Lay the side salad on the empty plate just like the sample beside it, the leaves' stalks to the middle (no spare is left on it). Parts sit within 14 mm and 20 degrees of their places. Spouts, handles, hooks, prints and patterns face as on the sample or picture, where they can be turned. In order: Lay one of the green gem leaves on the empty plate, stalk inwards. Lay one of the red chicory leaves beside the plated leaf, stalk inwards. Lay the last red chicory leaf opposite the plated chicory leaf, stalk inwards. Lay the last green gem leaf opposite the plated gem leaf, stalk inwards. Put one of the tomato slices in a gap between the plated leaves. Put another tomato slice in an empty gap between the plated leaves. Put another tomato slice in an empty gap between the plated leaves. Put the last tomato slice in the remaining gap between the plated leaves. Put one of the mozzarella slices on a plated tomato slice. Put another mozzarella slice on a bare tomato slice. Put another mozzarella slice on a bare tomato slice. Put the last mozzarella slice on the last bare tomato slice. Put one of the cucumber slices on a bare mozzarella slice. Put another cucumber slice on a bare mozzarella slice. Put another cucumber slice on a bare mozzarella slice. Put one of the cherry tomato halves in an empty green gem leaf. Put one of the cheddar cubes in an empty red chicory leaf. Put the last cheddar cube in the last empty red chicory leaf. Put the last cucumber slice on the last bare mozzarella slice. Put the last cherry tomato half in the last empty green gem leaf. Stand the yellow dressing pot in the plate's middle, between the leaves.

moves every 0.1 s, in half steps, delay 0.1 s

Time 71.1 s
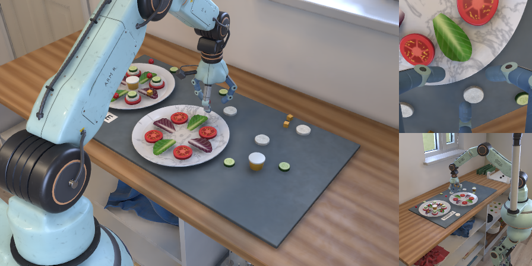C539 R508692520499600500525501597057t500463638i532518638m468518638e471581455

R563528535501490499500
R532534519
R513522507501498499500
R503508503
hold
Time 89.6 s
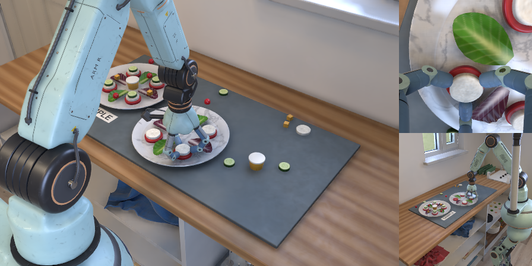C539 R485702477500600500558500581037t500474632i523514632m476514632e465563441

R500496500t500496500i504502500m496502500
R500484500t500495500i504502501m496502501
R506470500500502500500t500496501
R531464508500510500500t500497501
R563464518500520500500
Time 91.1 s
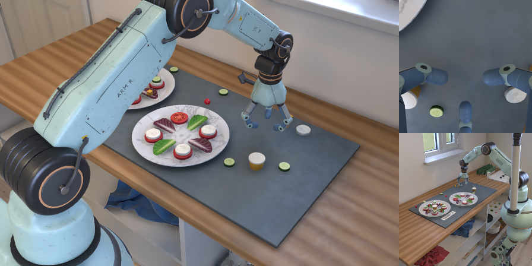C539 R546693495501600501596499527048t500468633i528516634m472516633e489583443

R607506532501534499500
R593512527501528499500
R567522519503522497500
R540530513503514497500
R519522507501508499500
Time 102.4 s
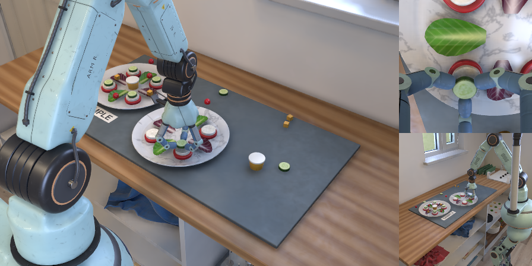C539 R485697477500600500594500533027t500477632i518510632m482510632e463560438

R501514501
R500514500
R501510499t500501500
hold
hold
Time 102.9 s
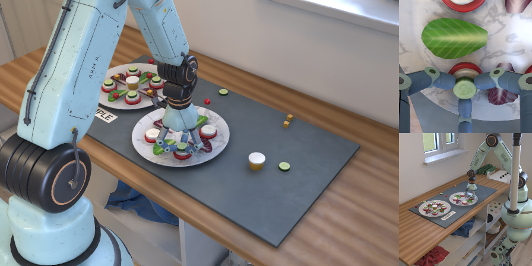C539 R485700477500600500594500533027t500477632i518510632m482510632e464561439

hold
Ri499499499m501499499
R499498501t500500499i499500500m501500500
Rt500498500i502501500m498501500
R500496500t500495500i504502500m496502500
R501484501i504502500m496502500
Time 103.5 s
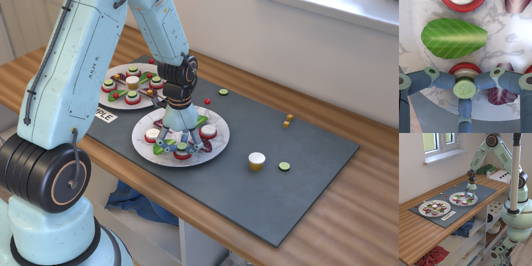C539 R485700477500600500594500533028t500477632i519510632m481510632e464561439

R504470507i503502500m497502500
R515472536503504500500i502502500m498502500
R530480573503508500500
R540490601501510499500
R546498615504510498500
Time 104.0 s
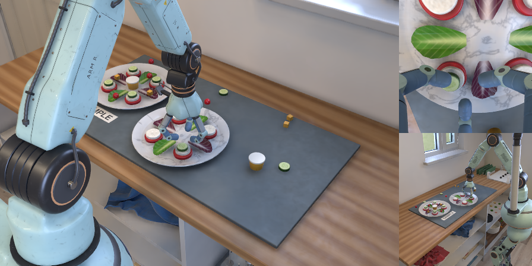C539 R488694485500600501595499530038t500472632i523513632m477513632e463561439

R547500616506510497500
R549498615506512497500
R547498616506512497500t500501501
R547500616507512498500
R547502616507512498500
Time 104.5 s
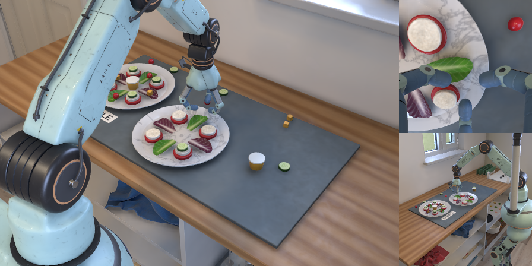C539 R501693518502600504598497520038t500472632i523513632m477513632e469577454

R547502616506510497500
R544504605506510497500
R538508591507510498500
R529518568
R520530546504504498500
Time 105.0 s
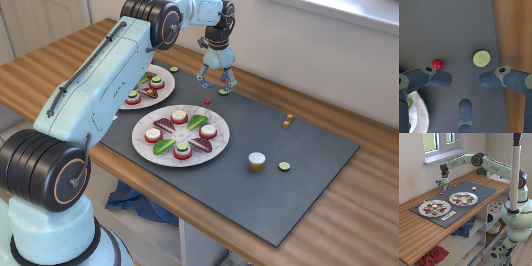C539 R513694547504600508599495510038t500473633i524513632m477513632e474606467

R509528525
R505512510501502499500
hold
hold
R500504500
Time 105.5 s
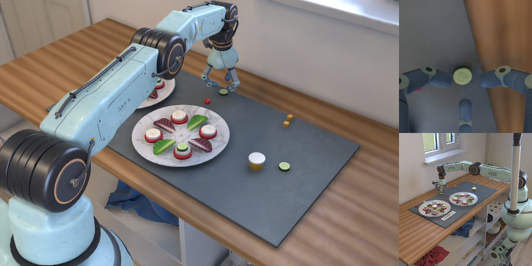C539 R516699553505599509600495507038t500473633i524513632m477513632e475623471

R497514500
R497526500
R499530499
R500530500
R500520500
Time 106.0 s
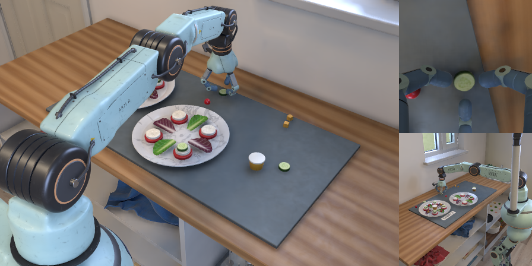C539 R516703553505599509600495507038t500473633i524513632m477513632e475624471

R500512500
hold
hold
hold
Rt500505500i496498501m504498501
hold
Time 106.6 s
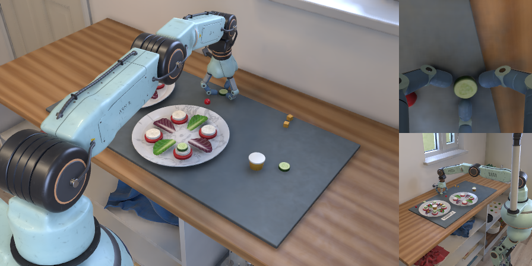C539 R516706553505599509600495507038t500473633i523513632m477513632e475627471

Ri496498500m504498500
Rt500503500i495497500m505498500
Rt500503500i495497500m505497500
Rt500498500i499500500m501500500
R500502500t500500498i497499497m503498497
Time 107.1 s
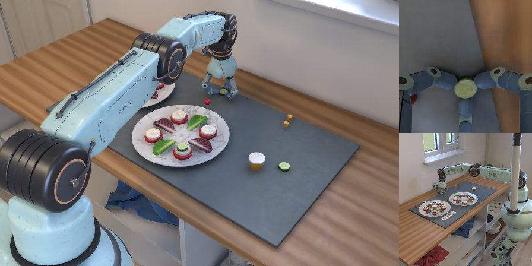C539 R516706553505599509600494507027t500479633i519511634m481511633e475626471

Rt500501498i496498497
R500498500
R500488500
R499476499m503499499
R494462495
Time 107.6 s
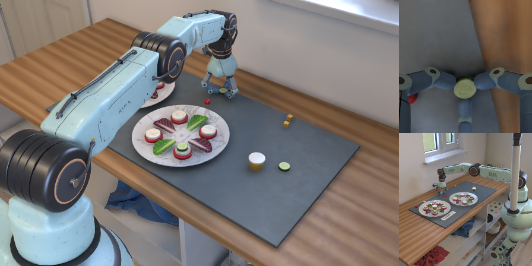C539 R516705553505599509600495507026t500478632i518510632m482510632e475626471

R483456484
R465458464
R450464445
R434478430
R424490420
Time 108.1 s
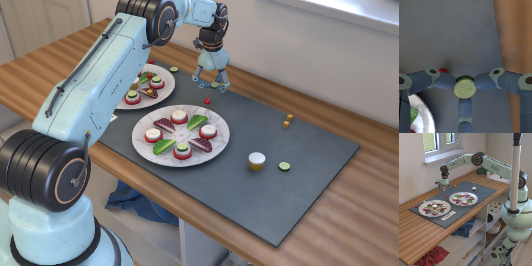C539 R507694544505599510600494507026t500478632i518510632m482510632e471600467

R421498415
R421502415
R427506423
R436508431
R455514452
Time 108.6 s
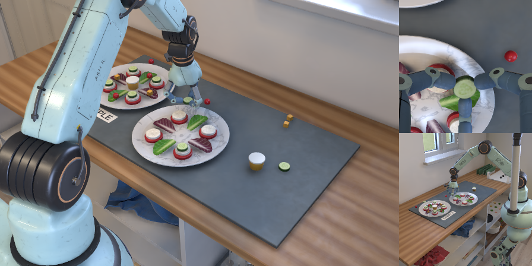C539 R486694522505599510600494507026t500478632i518510632m482510632e461575455

R474520470
R490514488
R497504497
Ri497499498
hold
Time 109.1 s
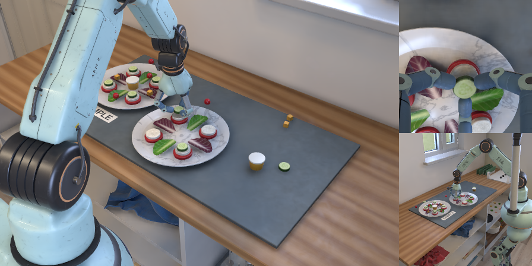C539 R481697516505599509600494507026t500478632i518510632m482510632e459571453

R500502500
R500508500
R500514500
R500514500
R500510500i497500499
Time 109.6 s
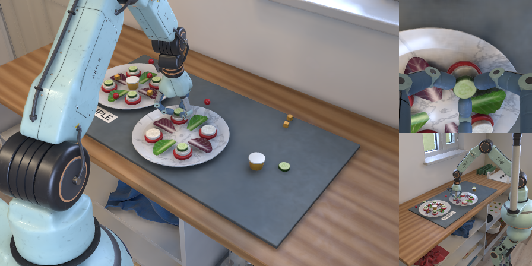C539 R481699516505599509600494507026t500478632i518510632m482510632e459572454

hold
hold
Ri498499499
Rt500501500i499499500m502499500
R500498500t500499500i501500500m499500500
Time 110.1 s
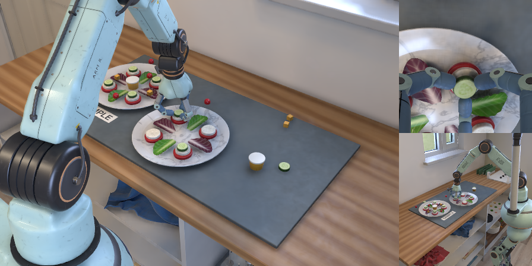C539 R481700516505599509600494507027t500478632i518510632m481510632e459573455

Rt500497500i502501500m498501500
R500496500t500495500i503503500m496502500
R500486500i503502500
R504474498500498500500i503502500m497502500
R526474481499496501500
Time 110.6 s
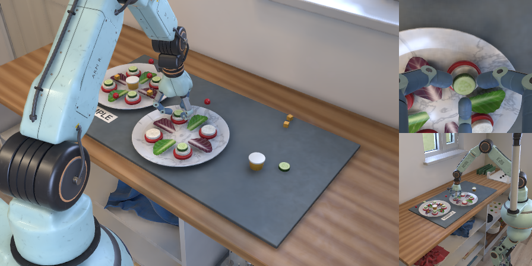C539 R481697516505599509600494507035t500473632i521512633m478512633e459572454

R554480460497494500500m499501500
R579488442497490500500i501501500
R590494434496488502500
R593500431494486500500m500501500
R593502431494486500500
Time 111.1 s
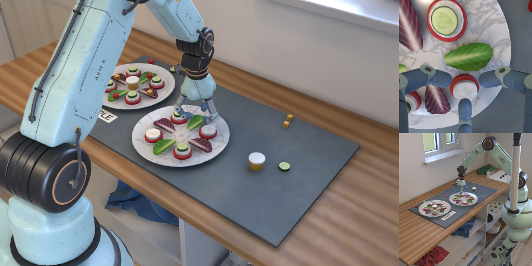C539 R497693505503600507599496515038t500473632i523514633m477513633e466568446

R594500429494486500500
R596500431496486502500
R594500432496488502500
R596500431496488499500
R594500429496486499500
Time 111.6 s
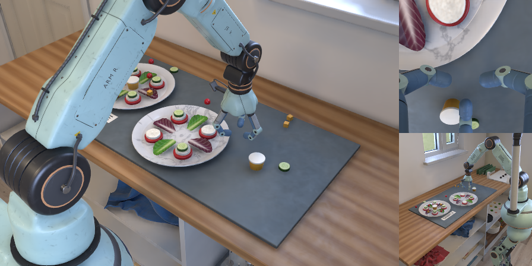C539 R525694484501600504596498529038t500473632i523514633m477514633e479570438

R591500432494486500500
R587502437496488502500
R578504444497490500500
R557510457497492500500
R537512472497494500500
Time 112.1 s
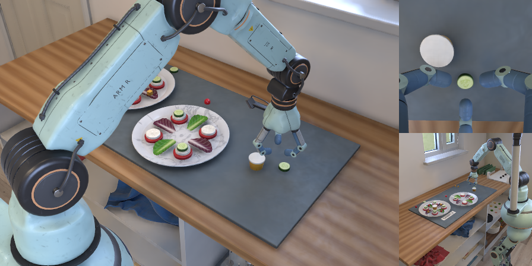C539 R549694467500600501592500540038t500473632i523514633m477514633e492575431

R517508488
hold
hold
R499520501
R500540500
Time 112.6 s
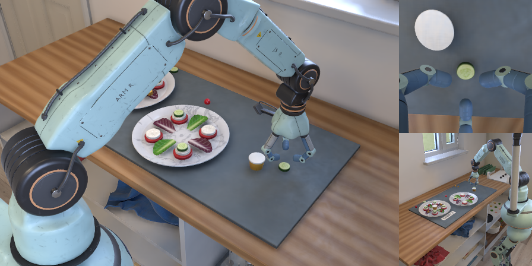C539 R552696464500600500591500541038t500473632i523514633m477514633e495577429

R500548500
R500542500
R500528500
R500516500
hold
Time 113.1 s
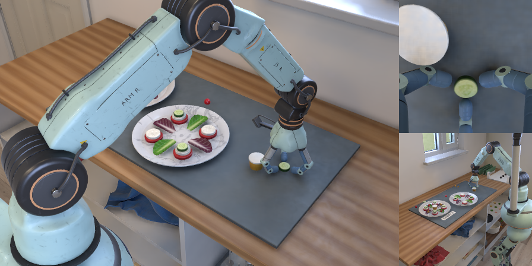C539 R552707464499600500591501541038t500473632i523514633m477514632e498583432

hold
Rt500505501i496498501m504498501
hold
hold
Rt500503500i496497500m504497500
Rt500503500i496497500m504497500
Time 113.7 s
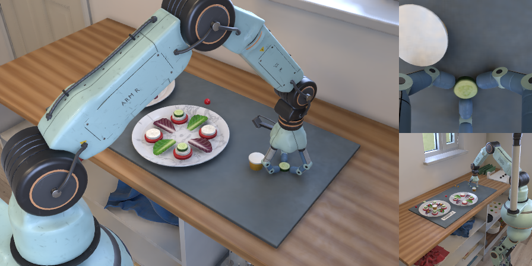C539 R552707464500600500591500541030t500477633i520512633m480512633e498583432

Rt500500499i498499500m502499500
Ri498499499m502499499
Rt500501498i497498497m503498497
hold
R499494499i497499498m503499498
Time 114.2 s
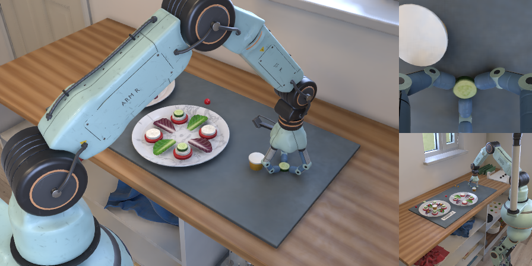C539 R552707464500600500591500541027t500477632i518510632m482510632e498583432

R497480500
R492460506
R478450515t500501500i498499499
R449452537
R418462558
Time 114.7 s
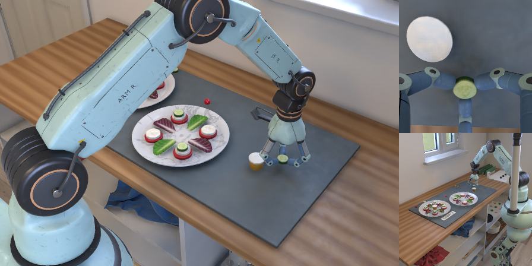C539 R550699465500600500591500541026t500478632i518510632m482510632e495578431

R402478569m502499499
R398492574500500500500
R395498574
R399500572
R400502571
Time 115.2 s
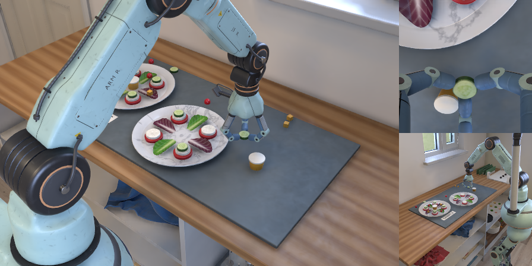C539 R524694484501600500591500541027t500477632i518510632m482510632e480570439

R410506564
R434514547
R461520527
R482514513
R496506504
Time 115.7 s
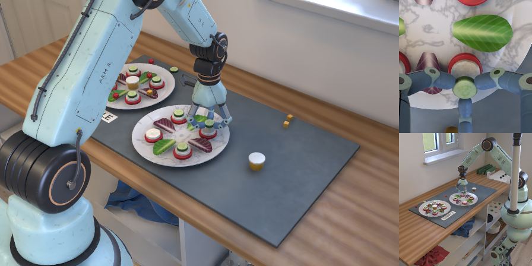C539 R503697498500600499591500541027t500477632i518510632m482510632e471571447

hold
hold
hold
hold
R500506500
R500514500t500502499
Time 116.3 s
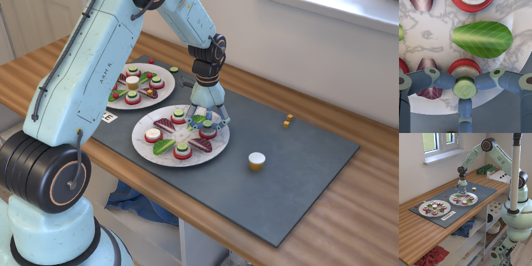C539 R502697499500600500591500541027t500477632i518510632m482510632e471572447

R500514500
R500510500i498498499
hold
hold
hold
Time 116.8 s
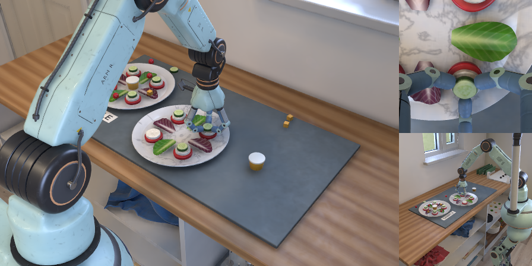C539 R502700499500600500591500541027t500478632i519510632m482510632e471573448

Rt500501500i499499500m501499500
R500498500t500501500i499500500m500499500
Rt500498500i502501500m498501500
R500496500t500497500i503502500m497502500
R500484500
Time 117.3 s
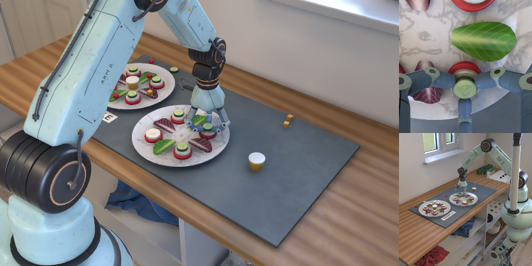C539 R502700499500600500591500541028t500477632i519510632m481510632e471573448

R500470508
R500470544i501501500m499501500
R501480583
R500492610
R499498623
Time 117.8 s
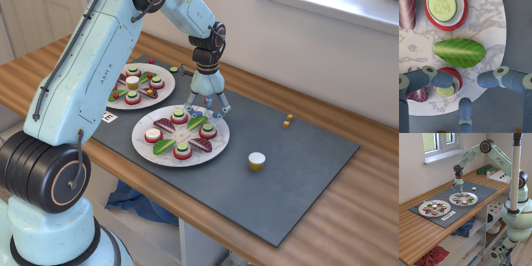C539 R502694511500600500591500541034t500474632i522512632m478512632e470574451

R499504620i500501500
R500510610
R500522579
R500528544
R501520520
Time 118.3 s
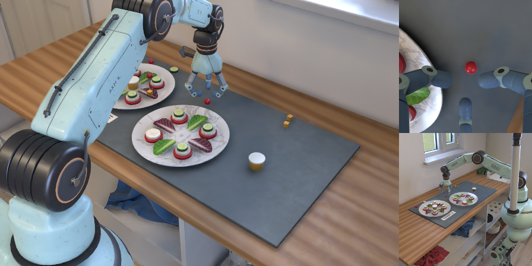C539 R502697539500600499591501542034t500474632i522513632m478512632e470597466

hold
hold
hold
R500514500t500501500i500499500
R500526500t500502499i497498499m503499499
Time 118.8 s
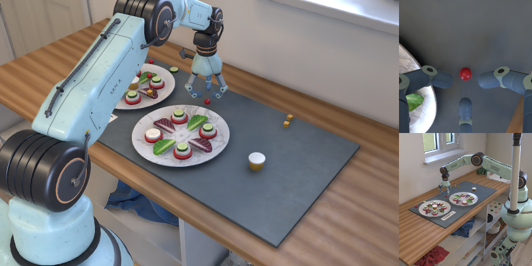C539 R502699540500600500591500542034t500474632i522513632m478512632e470601467

R500530500t500503500i497498500m502499500
R500526500i498499499m502499499
R500520500i499500501m501499501
R500514500i498499499m502499499
Rt500499500i501500501m499500501
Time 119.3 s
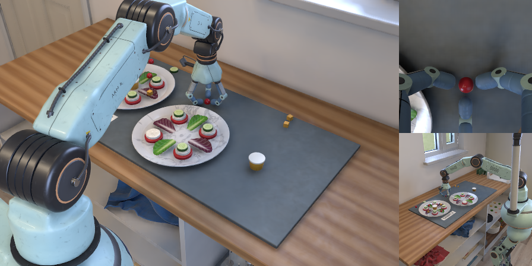C539 R502705540500600500591500542029t500477632i520511632m480511632e470604469

Rt500502499i497498499m502499499
Rt500501500i500500501m500500501
Rm500500501
Rt500504501i496498501m503498501
Rm504498500
Rt500504500m504498500
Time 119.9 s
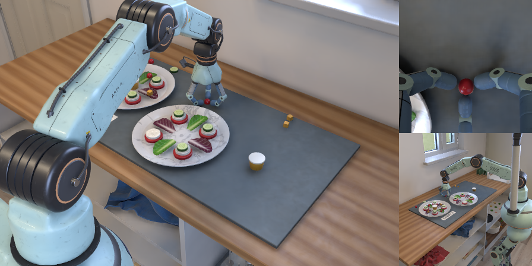C539 R502706540500600500591500542024t500480633i517510633m482510633e470605469

Rt500504500i495497500m504498500
Rt500504500i495497500m504498500
Rt500504500i495497500m504497500
Rt500499500i499499499m501500500
Rt500501498i496498497m503498497
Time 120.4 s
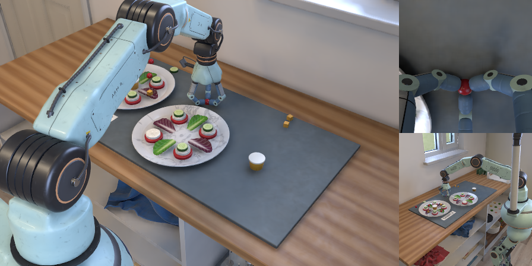C539 R502706540500600500591500542014t500485633i512507634m486508633e470605469

R500500500i496498496m504498496
R500492500t500504498i495498497m504498497
R500480500
R500464494500496500500t500503499
R495452482500488500500i496498498m504498498
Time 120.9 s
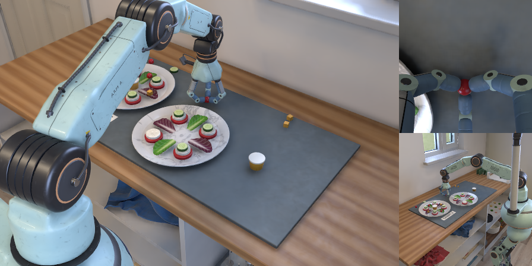C539 R502704540500600500591500542014t500484632i512507633m487508632e470603468

R486450448500474500500t500502499i497498498
R479460414500462500500
R474478399500458500500
R474498402499460501500i496498498
R481512427497470500500t500503498i496498497
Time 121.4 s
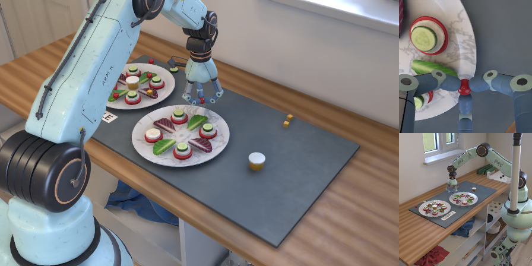C539 R497693521500600501574499567014t500484633i512507633m487508633e468581458

R489518451497480500500
R495512476
Rt500502499i497498498
R500500500500500500500
hold
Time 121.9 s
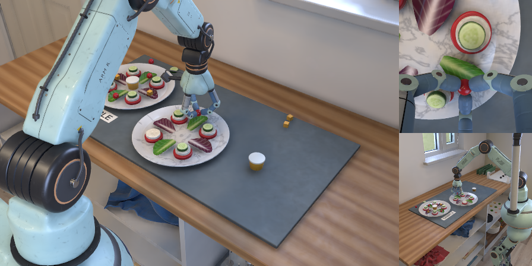C539 R495696511500600500565500576014t500485633i512507633m487508633e467575453

Rm503498498
R500502500
R500512500
R500522500
R500524500
R501520501
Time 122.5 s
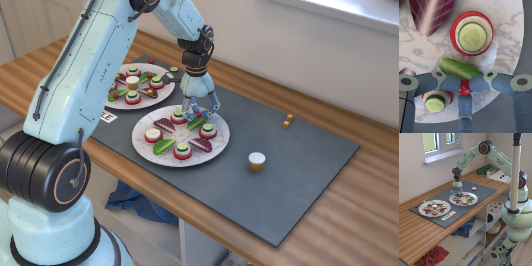C539 R495698511500600500565500576014t500484633i512507633m486507633e467576454

R501516501
R500512500
hold
hold
Rt500501499i498499499m502499499
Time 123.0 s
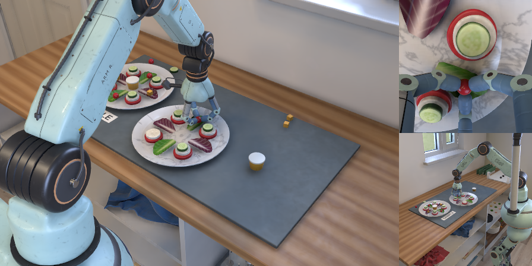C539 R495702512500600500565500576014t500484633i512506633m487507633e468578455

R499500501t500499500i499500500m501500500
Rt500498500i502501500m498501500
R500496500t500496500i504502500m496502500
R501484499
R507470498500498500500t500498500i504502500m498501500
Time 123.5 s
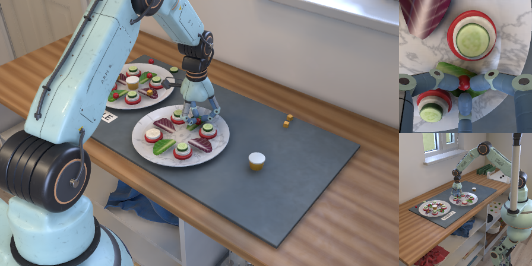C539 R495701512500600500565500576019t500481633i514508633m484508633e468578455

R535466498500496500500i502502500
R569466496500494500500t500501500i501501500
R600478496500490500500
R614492495500488500500
R621500494500488500500
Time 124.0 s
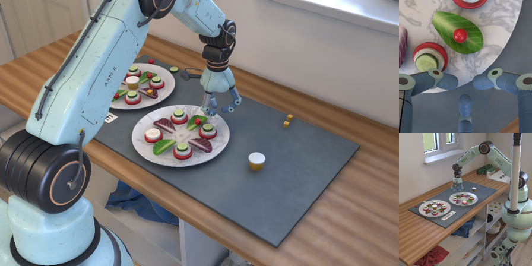C539 R512694511500600501560500580022t500481633i517509633m483509633e473578452

R623500495499488499500
R623500495499488499500
R624502493500488500500
R613506494501490499500
R605514494500490497500
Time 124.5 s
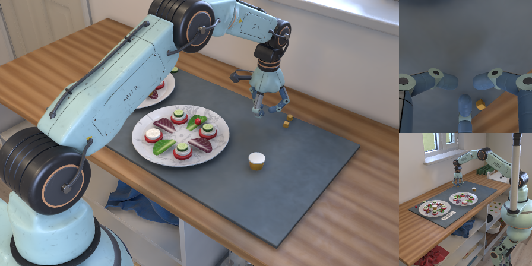C539 R546694509499600500551501586022t500481633i517509633m483509633e490595451

R571524498500492497500
R540530499501494499500
R517518502
hold
R500500500
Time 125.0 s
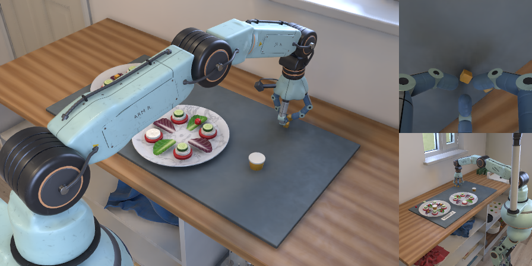C539 R560699509499600500546500589022t500481633i517509633m483509633e499615451

hold
hold
R499508501499494499500t500497500i502502500m498502500
R499518501499486499500
R499520501500490500500
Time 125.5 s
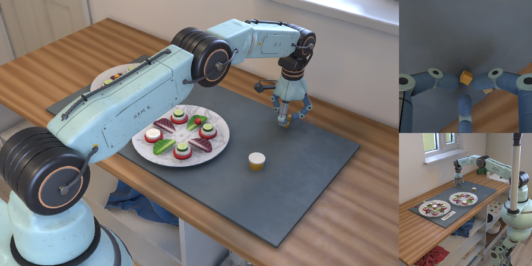C539 R560701509500600500543500590024t500480633i517510633m483510633e499615451

R500518500
R500514500
R500510500
R500504500
R500502500
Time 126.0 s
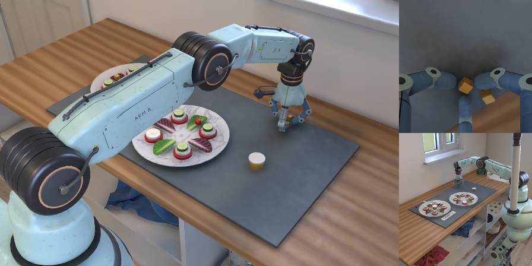C539 R560704509500600500540500592027t500478633i518511633m481511633e499617451

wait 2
Rt500506500i495497500m504497500
hold
Rt500506500m504497500
Rt500504500i495497500m505498500
Rt500504500i495497500m505498500
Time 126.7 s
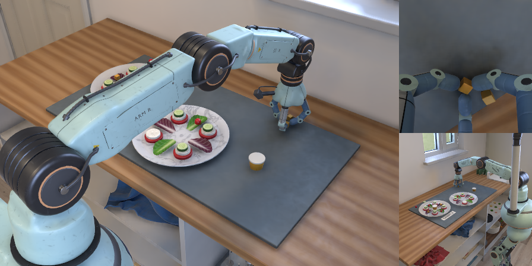C539 R560705509500600500540500592017t500484633i514509633m485508633e499617451

Rt500504500i499499500m501500500
Rt500500499i498499498m502499499
Rt500501498i495497496m505498497
R500500500m505497496
R500492500m505498497
